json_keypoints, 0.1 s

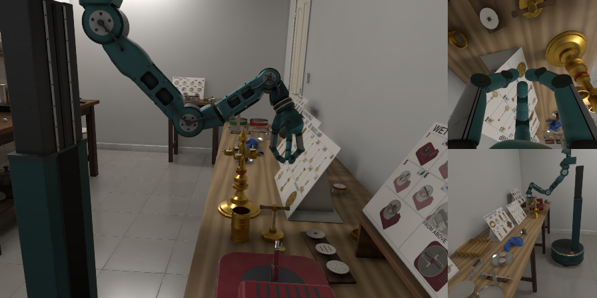R 602 90 242, 8 19 -98, -76 64 6, 12, tips 0 -15 153, 12 7 152, -12 7 152. Base. Camera 521 -920 535, -11 96 -26, 99 13 4
{"arm": {"points": [593.1, 68.1, 359.4, 614.6, 80.2, 240.9, 590.3, 100.6, 242.8], "thumb": [0.0, -14.9, 152.5], "index": [11.8, 6.8, 152.1], "middle": [-12.1, 7.0, 152.2]}, "base": [0.0, 0.0, 0.000]}

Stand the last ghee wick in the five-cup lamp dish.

{"arm": {"points": [597.6, 29.8, 332.1, 619.5, 33.4, 213.1, 598.5, 57.3, 214.2], "thumb": [0.0, -14.8, 152.5], "index": [12.3, 6.6, 152.3], "middle": [-11.7, 7.3, 152.3]}}
